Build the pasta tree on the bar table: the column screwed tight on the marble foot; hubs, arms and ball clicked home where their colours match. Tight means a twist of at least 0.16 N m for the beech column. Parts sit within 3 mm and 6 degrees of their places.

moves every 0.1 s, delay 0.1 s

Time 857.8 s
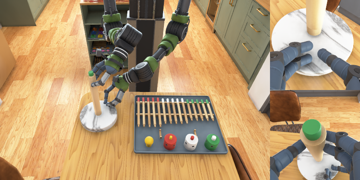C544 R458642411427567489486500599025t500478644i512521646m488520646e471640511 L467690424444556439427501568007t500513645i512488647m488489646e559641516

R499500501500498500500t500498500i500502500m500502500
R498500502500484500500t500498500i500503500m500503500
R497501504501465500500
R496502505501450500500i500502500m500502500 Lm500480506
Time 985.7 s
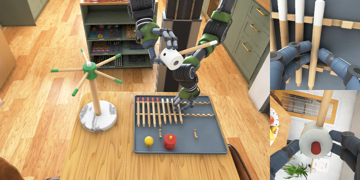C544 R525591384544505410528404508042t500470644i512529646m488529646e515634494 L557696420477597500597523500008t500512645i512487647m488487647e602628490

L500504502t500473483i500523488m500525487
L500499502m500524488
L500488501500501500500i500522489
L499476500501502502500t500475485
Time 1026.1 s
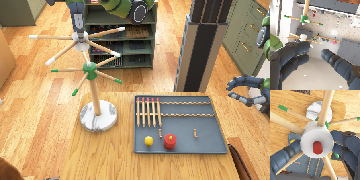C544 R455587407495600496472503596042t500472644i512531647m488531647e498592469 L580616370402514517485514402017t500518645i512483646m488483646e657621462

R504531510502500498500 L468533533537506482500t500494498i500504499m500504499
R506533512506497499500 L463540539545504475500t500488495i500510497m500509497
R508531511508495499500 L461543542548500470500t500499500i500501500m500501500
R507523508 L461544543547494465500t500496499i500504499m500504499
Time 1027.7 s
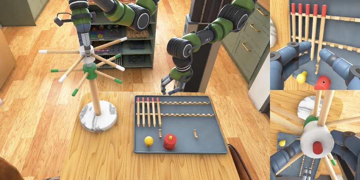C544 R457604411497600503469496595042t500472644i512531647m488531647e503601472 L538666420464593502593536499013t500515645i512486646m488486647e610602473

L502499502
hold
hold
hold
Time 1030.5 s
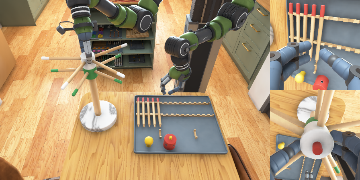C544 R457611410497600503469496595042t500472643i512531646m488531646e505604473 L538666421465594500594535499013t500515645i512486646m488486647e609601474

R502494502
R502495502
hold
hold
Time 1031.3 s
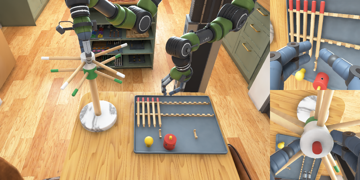C544 R457610410498600504469496595045t500470644i512532647m488532647e504604473 L540664417465594501594535498013t500515645i512486646m488486647e610602473

R502494501t500497500i500503500m500503500 L539460446
R502491501t500492500i500507499m500507499 L542458449499500500500
R502487501t500490501i500507500m500507500 L538463461500497499500
R502482499 L530471475500495498500
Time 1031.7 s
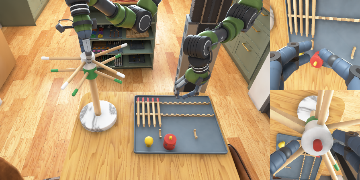C544 R457609410497600504469496595056t500464644i512537646m488537647e504604473 L551652400464593501593536495013t500515645i512486646m488486647e615598464

R504476491501499500500 L519482489501496498500
R508472479501498501500
R515479461502494502500
R522492446503491503500
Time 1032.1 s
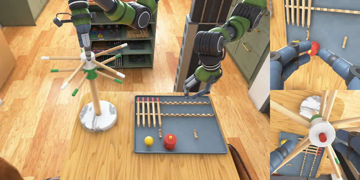C544 R458601406497600504468495595065t500459645i512541647m488541647e503599470 L557646395465594501594535499013t500515645i512486646m488486647e617596460

R530512439503486503500
R536529440503483502500
R540545449502480500500
R542555457501479499500
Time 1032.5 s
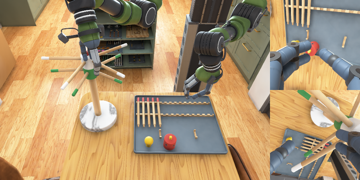C544 R467605386494599508454490588065t500459645i512541647m488541647e508590459 L557646395466594501594534499013t500515645i512486646m488486647e617595460

R545560465501479498500
R548562471501480498500
R553561476501482498500 L502499502
R556560481502483499500
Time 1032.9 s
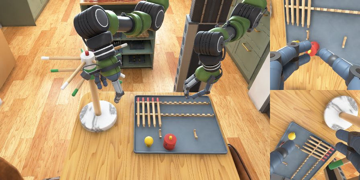C544 R481625374494599509434490574065t500459645i512541647m488541647e516591454 L557646395466594501594534499013t500515645i512486646m488486647e617596460

R560558487502484499500
R563557492502485499500
R564556498500486498500
R564555502499487498500
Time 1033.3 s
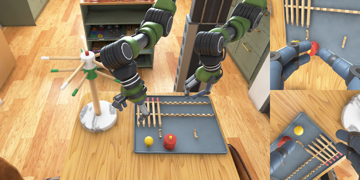C544 R500645369494599510422489561065t500459645i512541647m488541647e525597452 L557646395466594501594534499013t500515645i512486646m488486647e617596460

R564554506498488497500
R565553508496488497500
R564551509495489496500
R560547509494490496500
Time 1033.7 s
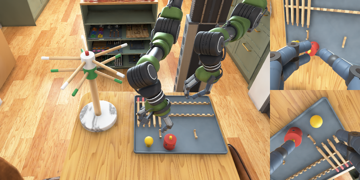C544 R521663370495600507413492549065t500459645i512541647m488541647e536608456 L557646395466594501594534499013t500515645i512486646m488486647e617596460

R549537508494492496500
R536527507495495497500
R521515505497497498500
R510507503
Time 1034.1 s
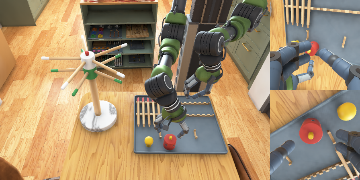C544 R537676371499600501409499542065t500459645i512541647m488541647e544618462 L557646395466594501594534499013t500515645i512486646m488486647e617595460

hold
hold
hold
hold
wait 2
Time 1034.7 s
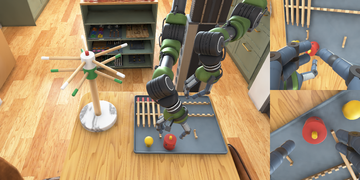C544 R538677371499600500409499541065t500459645i512541647m488541647e545619463 L557646395466594501594534499013t500515645i512486646m488486647e617595460

R502498501
L502499501
hold
R501499501
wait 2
R501502502 L506507503499504501500
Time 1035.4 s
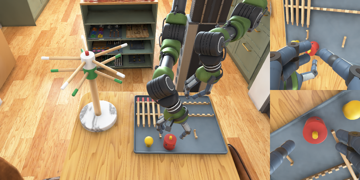C544 R538677371499600500409499541065t500459645i512541647m488541647e545619463 L557646395466594501594534499013t500515645i512486646m488486647e617595460

R501506502 L511518504498508501500
R501513502 L521535508496512500500
R501518501499500500500 L531547513496515499500
R501521501 L542555521496514497500
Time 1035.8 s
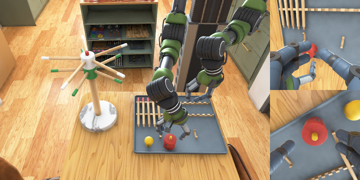C544 R538680371500600500409499541065t500459645i512541647m488541647e545619463 L561653396465594501593535490013t500515645i512486646m488486647e619600462

R501521502 L549556526497511496500
R501517502 L552552531498506494500
R501512502t500504501i500496500m500496500 L551546532500501492500
R501506501t500505501i500495500m500495500 L543535528502498492500
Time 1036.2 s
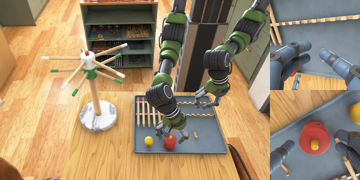C544 R538687371500600500409500541065t500459645i512541647m488541647e544618462 L576672404470595503593530478013t500515645i512486646m488486647e630618472

R501503501t500505500i500495500m500495500 L532523522503496493500
Rt500505500i500495500m500495500 L519512513
R501500501t500505500i500495500m500495500
Rt500505500i500495500m500495500 L504501503501499499500
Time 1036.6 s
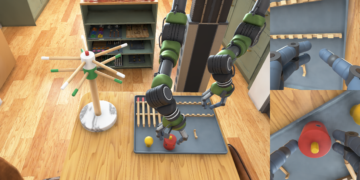C544 R538688371500600499409500541053t500465646i512535647m488535647e544618462 L587680410477597504595523482013t500515645i512486646m488486647e637626479

Rt500501500i500495500m500495500
Rt500499500i500495500m500495500 L501499502
Rt500501500i500499500m500499500
Rt500514497i500492498m500492498
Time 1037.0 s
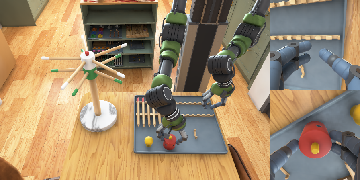C544 R538688371500600499409500541047t500466646i512530647m488530647e544618462 L587680411477597504596523482013t500515645i512486646m488486647e637627479

Rt500526491i500483495m500483495
R501495501t500533487i500475492m500475492
R501490501
R501479501i500473491m500473491 L501499501
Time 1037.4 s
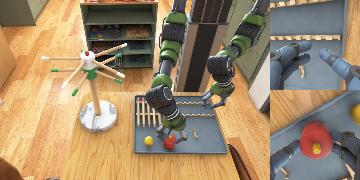C544 R538688371500600500409500541042t500471644i512530647m488530647e544618462 L587680411478597504596523482013t500515645i512486646m488486647e637627479

R501467500500500499500
R502453499498501498500
R503442497497502497500
R504432494494504494500
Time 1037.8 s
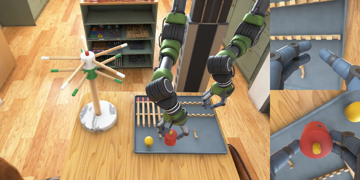C544 R538677371501600498409502542042t500471644i512530647m488530647e544619463 L587680411478597504596523482013t500515645i512486646m488486647e637626479

R504425491492505492500
R504420489489505490500
R504419489488505489500
R504418490488504489500
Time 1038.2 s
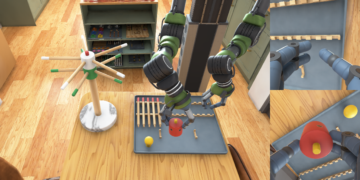C544 R539653367509599488412514546042t500471644i512530647m488530647e543619463 L587680411477597505596523482013t500515645i512486646m488486647e637626479

R504418490488503488500
R505417491487501489500
R506418493485500489500
R510418496483498491500
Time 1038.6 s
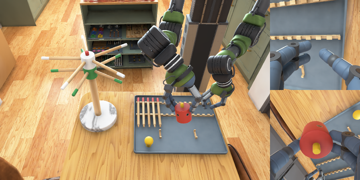C544 R541626363521594474416531545042t500471644i512530647m488530647e540616461 L587680410477597504596523482013t500515645i512486646m488486647e637626479

R512419500480497494500
R516419505476495498500
R519421510472493502500
R524423516467492507500
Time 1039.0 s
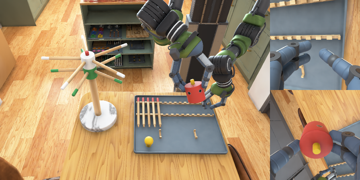C544 R544599362528584453417546533042t500471644i512530647m488530647e538613459 L587680410478597505596523482013t500515645i512486646m488486647e637627479

R528426521463492510500
R532430526458493513500
R536434531455495514500
R542441537454497512500
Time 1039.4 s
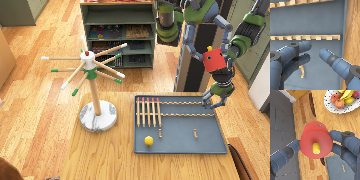C544 R553575368524560424410543506042t500471644i512530647m488530647e540615461 L587680411478597505596523482013t500515645i512486646m488486647e637627479

R547448542454499507500
R549459546458500500500
R548469548463500494500
R538480542472500491500
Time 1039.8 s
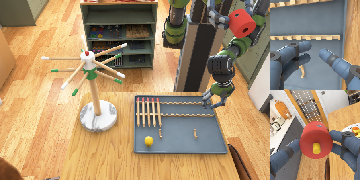C544 R568557380522518404407533485042t500471644i512530647m488530647e548626471 L587680411477597505596523482013t500515645i512486646m488486647e637626479

R527489533481500490500
R515495520489500493500
hold
R503499504
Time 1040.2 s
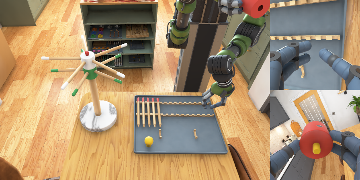C544 R577553390522495403410538478042t500471644i512530647m488530647e555635485 L587680411477597504596523482013t500515645i512486646m488486647e637626479

hold
hold
hold
B500498501
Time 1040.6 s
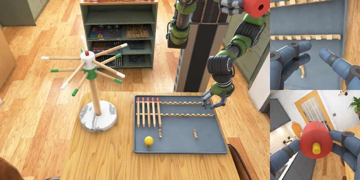C544 R577553391522494403411538477042t500471644i512530647m488530647e555636487 L587680410477597504596523482013t500515645i512486646m488486647e637626479

B498492502
B496482505
B494472509
B493463512
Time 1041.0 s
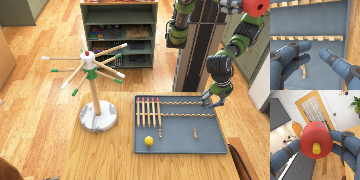C544 R576553391523494403411538476042t500471644i512530647m488530647e552636487 L585680411477597504596524483013t500515645i512486646m488486647e634626480

B492456513
B490449515
B489444517
B489440519
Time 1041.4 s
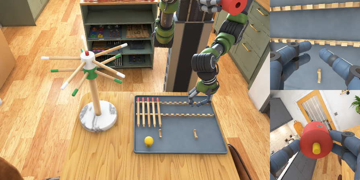C544 R561553394527494404412538473042t500471644i512530647m488530647e537636489 L570680414477597503596523487013t500515645i512486646m488486647e619626484

B489439519
B488438519
B488440518
B489442518
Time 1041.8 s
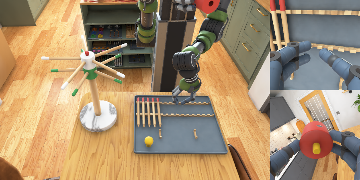C544 R544553396532494406413538468042t500471644i512530647m488530647e515636490 L552680417477597502597523493013t500515645i512486646m488486647e597626490

B490447516
B491452515
B492460512
B494468510
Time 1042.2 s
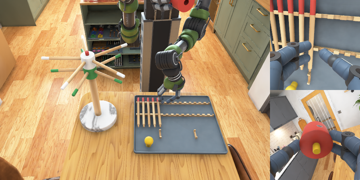C544 R528553398537494407415538464042t500471644i512530647m488530647e495636489 L536680419477597501597523497013t500515645i512486646m488486647e577626494

B496477507
B497486504
Rt500529489
hold
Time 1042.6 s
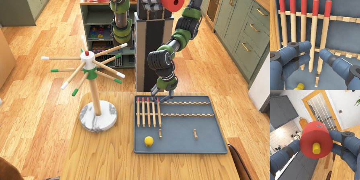C544 R522553398538494408416538462042t500471644i512530647m488530647e486636489 L529680419477597501597523499013t500515645i512486646m488486647e568627495

hold
hold
hold
hold
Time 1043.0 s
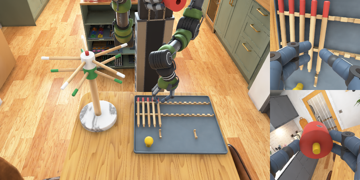C544 R524553398538494408416538462042t500471644i512530647m488530647e486636489 L530680419477597501597523499013t500515645i512486646m488486647e567626495

hold
hold
hold
hold
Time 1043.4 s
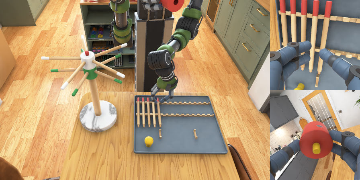C544 R523553398538494408416538462042t500471644i512530647m488530647e486636489 L529680419477597501597523499013t500515645i512486646m488486647e567626495

R503506501 L502503501
R503515501 L502508500499501500500
R504527500 L503513499
R505535501500499500500 L504517500499500500500
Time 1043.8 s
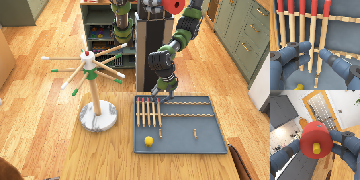C544 R524556398538494408416538462042t500471644i512530647m488530647e486637491 L530681419477597500597523498013t500515645i512486646m488486647e567626495

R506535501 L505516500
R505529501 L505514501500499500500
R504517501 L504508501500499500500
hold
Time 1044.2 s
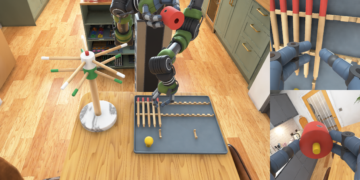C544 R525566398539494408416538462042t500471644i512530647m488530647e486640500 L531687419477597500597523498013t500515645i512486646m488486647e568627496

hold
R501500502
hold
hold
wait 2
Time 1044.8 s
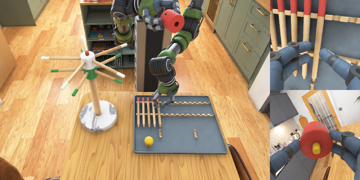C544 R525568398539494408416538462042t500471644i512530647m488530647e486641502 L532687419477597500597523499013t500515645i512486646m488486647e568627496

L500500501
hold
hold
L500499501
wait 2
L501506502
L501513502
L501520503
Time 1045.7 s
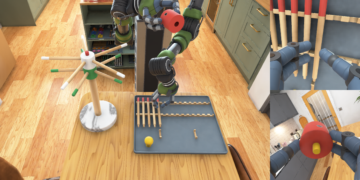C544 R525568398539494408416538462042t500471644i512530647m488530647e486641502 L531688419477597500597523499013t500515645i512486646m488486647e568627495

L500522503
L500519502
L501515502t500496500i500503500m500504500
L501510501t500495500i500504500m500505500
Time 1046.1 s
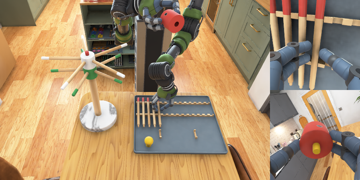C544 R525568398539494408416538462042t500471644i512530647m488530647e486641502 L531695419477597500597523499013t500515645i512486646m488486647e568626495

L501508502t500495500i500504500m500504500
Lt500495498i500504499m500504498
L500506502t500484492i500513494m500514494
L500503502t500475485i500521489m500522489
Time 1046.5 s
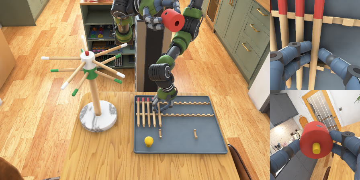C544 R525568398539494408416538462042t500471644i512530647m488530647e486641502 L531696419477597499597523499008t500512645i512487647m488487647e568626495

L500498502t500473483i500523488m500524488
L501488502501500500500t500474484
Rt500529490i500473490m500473490 L500476500501501501500
L500462496502504507500t500475485
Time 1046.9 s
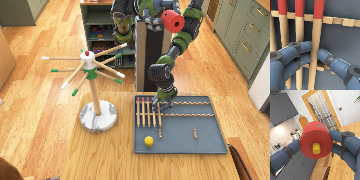C544 R525568397539494408416538462042t500471644i512530647m488530647e486641502 L531696419477597500597523499005t500510644i512488646m488488646e568626495

L500452492503509515500
L501445486503517526500
L502440480500524535500
L503438476495529540500
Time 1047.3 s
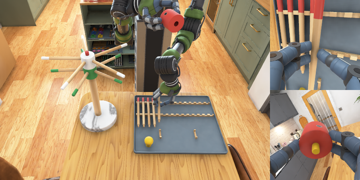C544 R525568398539494408416538462042t500470645i512529646m488529646e486641502 L530682417464593505593536492005t500511644i512488646m488488646e571626494

L503436476488532542500
L503436477481532541500
L503435479474531539500
L503434479468528537500
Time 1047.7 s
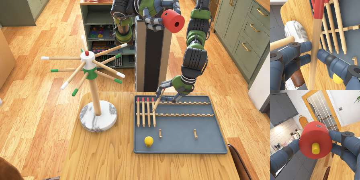C544 R525568397539494408416538462042t500470645i512529646m488529646e486641502 L530661409430569517559570459005t500510644i512488646m488488646e580626489

L503433480464524536500
L504433480460520534500
L504432480458516533500
L504430481456511532500
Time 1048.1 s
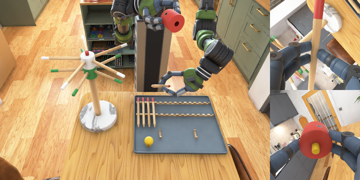C544 R525568398539494408416538462042t500470645i512529646m488529646e486641502 L530639402412544520513561422005t500510644i512488646m488488646e587626488

L503430481457506531500
L503434484462501526500
L503442487470498521500
L502457492481498514500
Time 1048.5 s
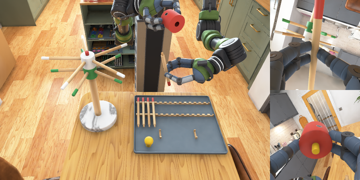C544 R525568398539494408416538462042t500470645i512529646m488529646e486641502 L531616395403520514489517402005t500510644i512488646m488488646e591626487

L501472497490498508500
L499486500496499504500t500476486i500523488m500524487
hold
hold
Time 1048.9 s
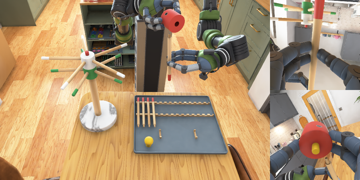C544 R525568398539494408416538462042t500470645i512529646m488529646e486641502 L532604392401510509490499400005t500511644i512488646m488488646e592625487

L500499502
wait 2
L501496503
L501492504499500500500
L500489503
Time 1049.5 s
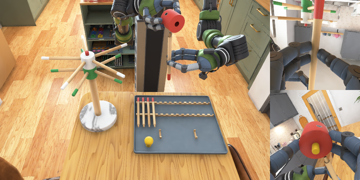C544 R525568398539494408416538462042t500470645i512529646m488529646e486641502 L531603392401509509491499400005t500511644i512488646m488488646e592626487

L500488503
L499486502
R500500501 L499485502
R501503501 L499485501
